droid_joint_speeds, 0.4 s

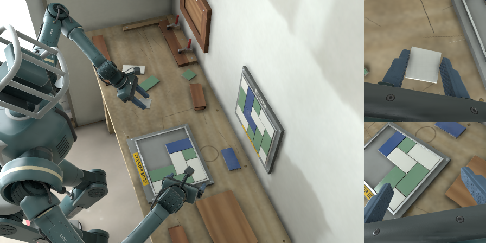R joints 54 53 -48 103 -88 60 -26, 525 -156 152, 34 67 -66, 89 -45 0, 104. L joints 103 86 -127 137 -143 45 57, 407 284 69, 63 -16 -76, -26 -97 -1, 48. Torso joints 266. Base. Camera 381 -977 1562, 9 60 -79, 99 -12 2

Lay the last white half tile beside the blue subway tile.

[0.00, 0.00, 0.00, 0.00, 0.00, 0.00, 0.00, 0.05, -0.39, -1.18, 0.51, -0.40, -0.06, 0.80, 1.18, 0.64, 0.000, 0.000, 0.000, 0.000]
